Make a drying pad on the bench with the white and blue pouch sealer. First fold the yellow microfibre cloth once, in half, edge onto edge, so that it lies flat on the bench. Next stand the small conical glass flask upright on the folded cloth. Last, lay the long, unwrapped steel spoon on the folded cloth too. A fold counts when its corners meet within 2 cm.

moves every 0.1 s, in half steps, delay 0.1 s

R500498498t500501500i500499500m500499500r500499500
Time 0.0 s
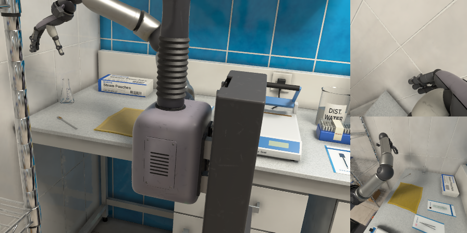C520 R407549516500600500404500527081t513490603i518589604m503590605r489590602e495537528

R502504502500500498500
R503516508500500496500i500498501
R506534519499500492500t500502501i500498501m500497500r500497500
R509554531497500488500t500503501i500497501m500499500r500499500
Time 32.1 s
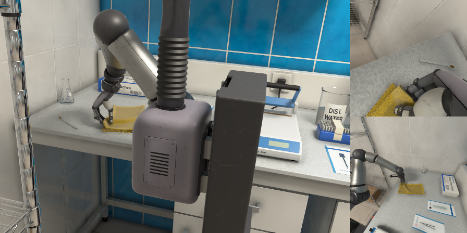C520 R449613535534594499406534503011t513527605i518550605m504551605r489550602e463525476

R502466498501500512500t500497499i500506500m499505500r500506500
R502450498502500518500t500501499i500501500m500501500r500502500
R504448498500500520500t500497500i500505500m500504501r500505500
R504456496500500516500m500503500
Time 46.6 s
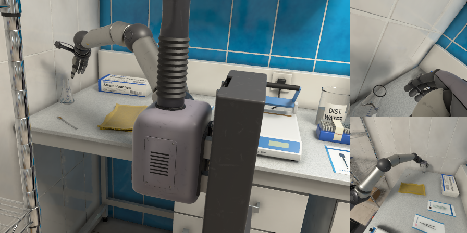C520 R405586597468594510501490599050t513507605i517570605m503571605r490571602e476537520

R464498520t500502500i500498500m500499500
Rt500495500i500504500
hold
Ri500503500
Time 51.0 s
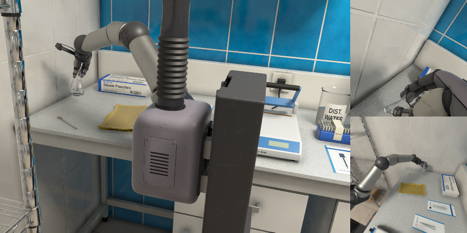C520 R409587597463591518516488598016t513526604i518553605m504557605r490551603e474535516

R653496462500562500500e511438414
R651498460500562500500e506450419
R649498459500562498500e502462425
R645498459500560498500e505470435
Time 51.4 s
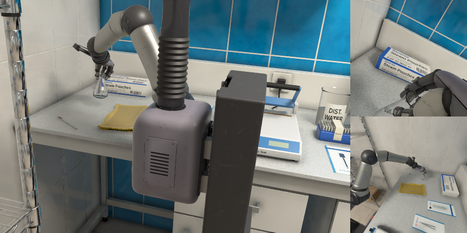C520 R434586591471591530550488586016t513526604i518553605m504557605r490551603e477522501

R639504462500558498500e505480447
R608522471500546500500e495494466
R570540479500530500500e480506484
R535550488500516498500
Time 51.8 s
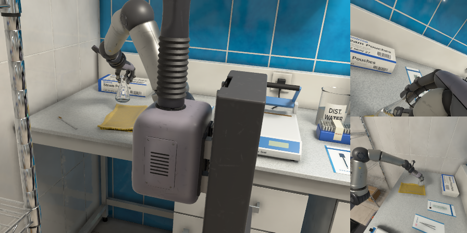C520 R456588585481591537573488567016t513526604i518553605m504558605r490551603e477518492

R514546495t500509497i500497499m500493498
R504532498
R502518498t500510497
hold
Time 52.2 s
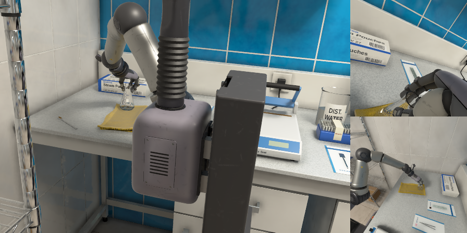C520 R459596584484591538576487563017t513525604i518553605m504557606r490551603e473520492

hold
R500500496
hold
hold
hold
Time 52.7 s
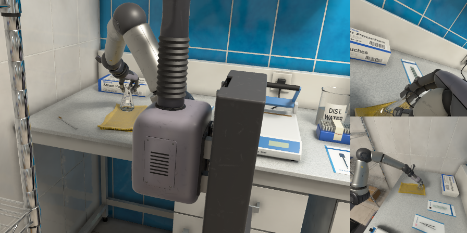C520 R459596584484591538576487563017t513525604i518553605m504557606r490551603e472521492

R498500500496500498500
R496500504494500497500
R495500509489500493500
R493500511487500491500
R493502509487500491500
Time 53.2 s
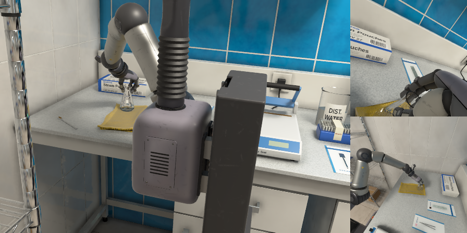C520 R459597585485593535576488564017t513525604i518553605m504557606r490551603e474521494

R493502507489500493500
R496500504491500495500
Rt501512496i500496499m500493497
Rt501514496i500495499m500492497
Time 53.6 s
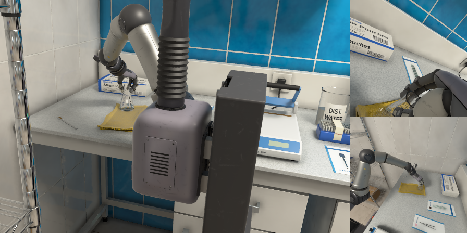C520 R458597586490595528576489564017t513525604i518553605m504557605r490551603e475522499

R500500498t501515495i499494498
Rt500510498i499497500m500493498
hold
Rt500505499i500498500m500496499
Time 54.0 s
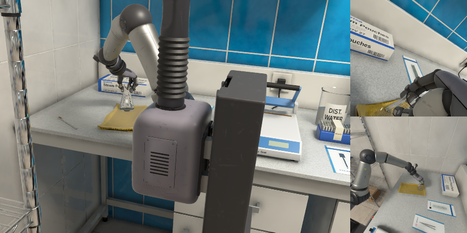C520 R458597586490596527576490565016t513526604i517553605m503557605r490551603e476522499

Rt500500499i501499500m501500500
Rt500499500i501501500m500501500r500502500
Rt500499500i500502500m500502500r500503500
hold
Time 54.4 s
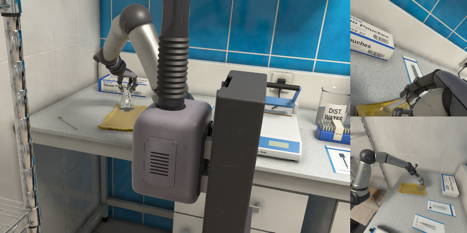C520 R458597586490596527576490565019t513524604i518553605m504558606r490551603e476522499

Rr500501500
hold
R500498498
Rt500495500i500504500m500504500r500507500
Rt500494500i500505500r500509500
Ri500505500m500502500
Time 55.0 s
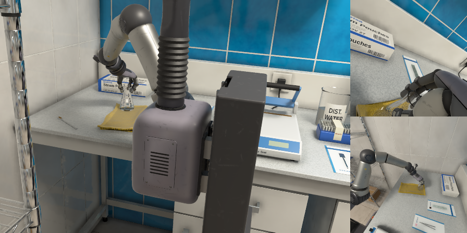C520 R458597586490596527576490565023t513523604i518556605m503561606r490555603e476522499

Rm500499500r500503499
hold
Rt500499500i500501500
R500496498t500498500i500502500m500501500r500501500
R502492496
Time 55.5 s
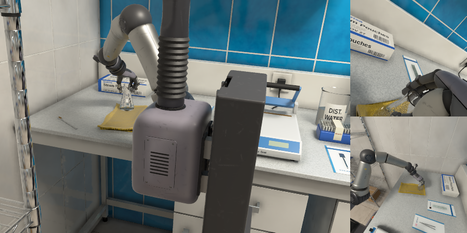C520 R458597586490596527576490565031t513518604i518561605m503562606r490562602e476522499

R503482494t500496500i500504500m500504500r500504500
R505470489
R505454485t500494500i500505500m500505500r500505500
R504438483
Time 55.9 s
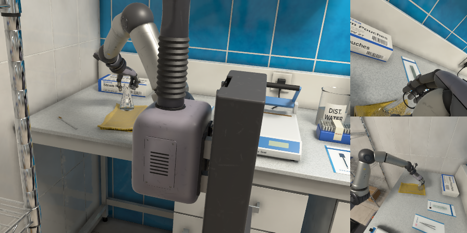C520 R458595586490596527576490565037t513515604i518565605m503565606r490565602e477521499

R506434483t500496500i500504500m500503500r500504500e525478473
R507442485
R505462489
R501480494
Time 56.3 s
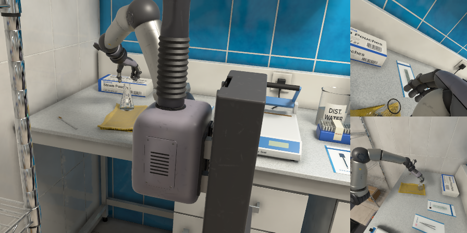C520 R459584583490596527576490565046t513510604i518569605m503569606r490570602e481517495

hold
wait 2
Rt500499500i500501500
Rt500495501i499506501m500491496r500494499
Rt500488501i497513501m501477484r500481491
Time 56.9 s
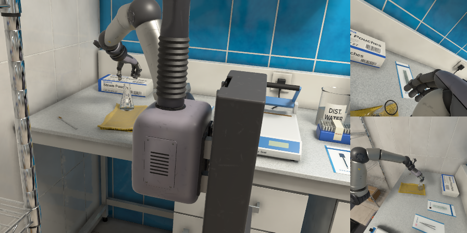C520 R459583583490596527576490565048t513509604i518570605m503569605r490570602e482517494

Rt500483499i495516498m502472468r501466473
Rt500485498i496512497m502478467r502471460
Rm501490477
Rr501496483
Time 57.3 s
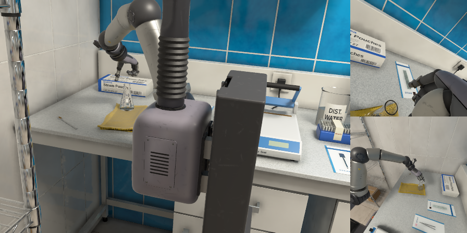C520 R459583583490596527576490565057t512492604i513585605m505538572r491534568e482517494

Rm500499495r501499494
Rm500500496r500500496
R497498494t500501500i500503499r500501496
R491498491498500498500
